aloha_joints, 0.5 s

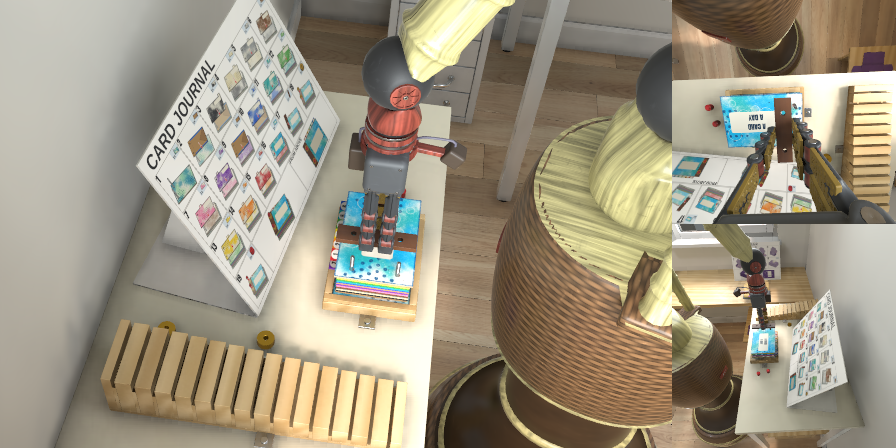R joints -34 -10 42 116 0 32 16, 341 211 934, 0 0 -100, -30 95 0, 25. Torso joints 220. Camera 99 953 1876, 24 -59 -77, -90 -43 5
[-0.594, -0.177, 0.733, 2.018, 0.000, 0.563, 0.287, 0.19, 0.220]

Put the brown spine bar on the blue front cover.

[-0.655, -0.148, 0.748, 2.000, -0.005, 0.539, 0.352, 0.00, 0.220]
